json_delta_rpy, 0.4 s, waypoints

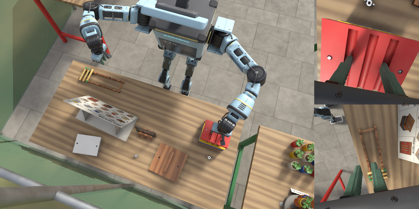R 396 -398 319, 0 0 -100, 100 0 0, 20. L 557 423 169, 1 -3 -100, 0 -100 3, 56. Base. Camera 946 215 1540, -30 -15 -94, -35 94 -3

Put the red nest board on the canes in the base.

{"right": {"position": {"x": 0.0, "y": 0.1, "z": -0.3}}, "left": {"position": {"x": -0.3, "y": -0.3, "z": -26.7}, "grip": 0.42}, "base": {"forward": -0.1, "left": 0.0, "turn_left": 0.0}}
